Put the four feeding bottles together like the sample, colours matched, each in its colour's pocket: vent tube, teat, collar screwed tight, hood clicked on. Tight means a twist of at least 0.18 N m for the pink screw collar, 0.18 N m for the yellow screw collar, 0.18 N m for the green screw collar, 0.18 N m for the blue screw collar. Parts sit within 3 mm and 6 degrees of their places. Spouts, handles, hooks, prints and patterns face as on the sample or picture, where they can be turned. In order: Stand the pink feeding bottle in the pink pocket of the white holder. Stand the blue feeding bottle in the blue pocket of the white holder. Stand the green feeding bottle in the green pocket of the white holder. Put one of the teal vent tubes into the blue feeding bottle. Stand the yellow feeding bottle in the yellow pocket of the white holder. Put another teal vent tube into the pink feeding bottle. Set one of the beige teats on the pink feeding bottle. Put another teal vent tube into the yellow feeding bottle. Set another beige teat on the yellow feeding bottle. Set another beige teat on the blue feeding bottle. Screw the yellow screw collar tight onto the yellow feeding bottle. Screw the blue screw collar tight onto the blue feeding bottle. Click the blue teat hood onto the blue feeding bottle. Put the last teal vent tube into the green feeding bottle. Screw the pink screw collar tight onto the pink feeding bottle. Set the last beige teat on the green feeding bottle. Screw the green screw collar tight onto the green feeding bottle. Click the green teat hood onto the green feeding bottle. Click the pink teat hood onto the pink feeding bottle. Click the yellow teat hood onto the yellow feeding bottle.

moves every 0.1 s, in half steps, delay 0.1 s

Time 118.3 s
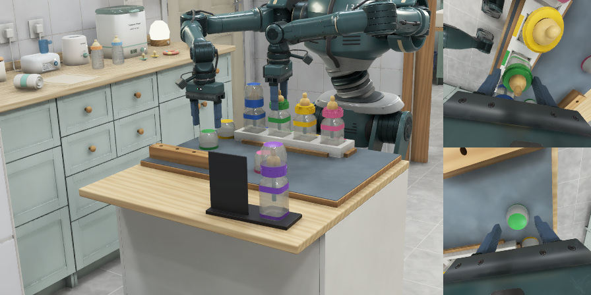C517 R487630722500600500419500558070e478564795 L542618724500600500487500401066e605551685

L500500500501396498500
L500500500500396500500
L501500498500396500500
L501500498500394500500e500482504
L500500500500394500500
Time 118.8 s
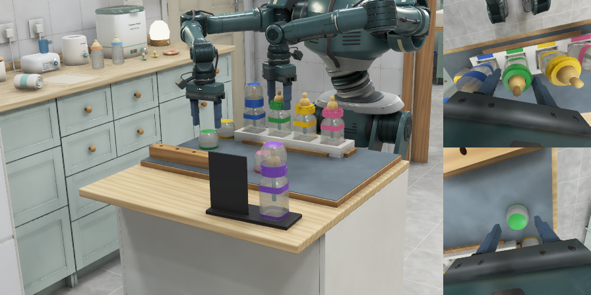C517 R487630722500600500419500558070e478564795 L542618723500600500567500426066e605548686

L501498503501396498500
L502500501501396498500
L500500500500396500500
L500500500500398500500
L500500500500410500500
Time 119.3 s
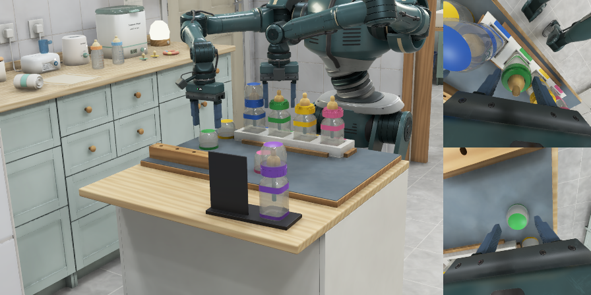C517 R487630722500600500419500558070e478564795 L542617724500600500598500520066e605544687

L500500500500426500500
L500500500500456500500
L500500500
L500500500500498500500
L500500500500500500486
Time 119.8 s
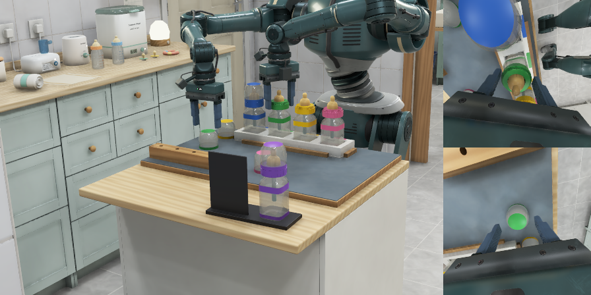C517 R487630722500600500419500558070e478564795 L542617724500600500589500545066e605543688

hold
hold
hold
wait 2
L500500500500530500500
L500500500500564500500
